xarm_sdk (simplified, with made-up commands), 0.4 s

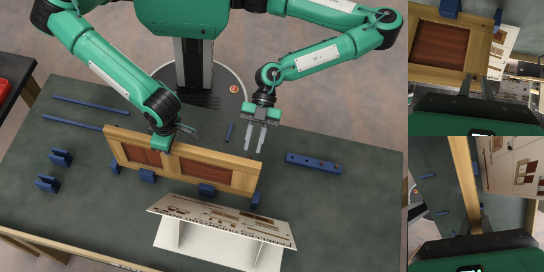R 635 29 253, 1 0 -100, 99 -16 1, 21. L 610 264 249, 88 -14 -45, 16 99 0, 23. Base. Camera 1112 185 1244, -47 -5 -88, -10 99 -1
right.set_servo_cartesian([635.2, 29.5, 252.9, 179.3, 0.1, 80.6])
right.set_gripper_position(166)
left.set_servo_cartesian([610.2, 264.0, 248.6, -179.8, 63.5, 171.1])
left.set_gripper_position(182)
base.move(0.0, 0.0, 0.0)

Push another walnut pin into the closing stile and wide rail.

right.set_servo_cartesian([635.0, 29.6, 248.0, 179.5, -0.4, 80.5])
right.set_gripper_position(2)
left.set_servo_cartesian([613.5, 263.4, 247.7, -179.9, 64.7, 170.9])
left.set_gripper_position(232)
base.move(0.1, 0.0, 0.0)
